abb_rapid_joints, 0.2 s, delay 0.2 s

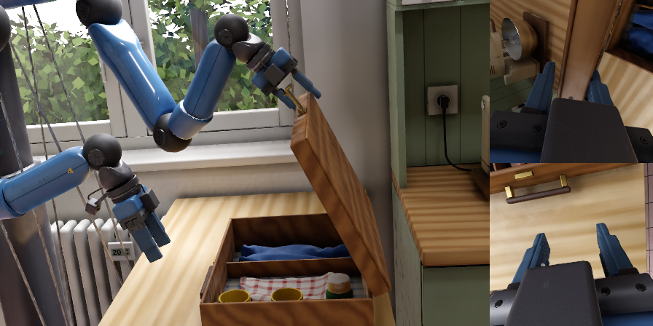R joints -12 -23 136 0 -91 0, 355 -155 150, 36 8 -93, 22 -98 0, 62. L joints -18 27 118 -21 -105 -73, 618 119 384, 66 14 -73, -72 -15 -68, 41. Torso joints 772. Base. Camera 943 -1198 659, -33 90 -28, 94 32 -10
T_ROB_R: MoveAbsJ [-12.5,-23.3,136.0,0.1,-90.8,0.0], vmax, fine, tool0;
T_ROB_R: g_MoveTo 61.9;
T_ROB_L: MoveAbsJ [-18.1,27.0,118.0,-20.6,-105.3,-72.5], vmax, fine, tool0;
T_ROB_L: g_MoveTo 41.1;
Set_torso [772.4];
Set_base [0.0,0.0,0.0];

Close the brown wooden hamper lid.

T_ROB_R: MoveAbsJ [-12.5,-23.3,136.1,0.1,-90.7,0.1], vmax, fine, tool0;
T_ROB_L: MoveAbsJ [-21.9,20.0,125.1,-23.6,-105.0,-70.5], vmax, fine, tool0;
T_ROB_L: g_MoveTo 41.0;
